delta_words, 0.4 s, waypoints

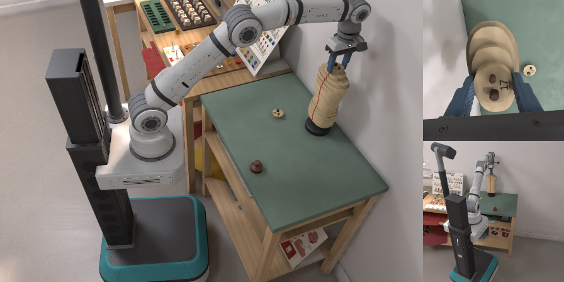R 454 847 1081, 0 100 0, -93 0 -36, 47. Base. Camera 1156, 1 76 65, 100 -1 0

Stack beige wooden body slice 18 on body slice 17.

R up 2 tipaway 0 open 15 B500500501
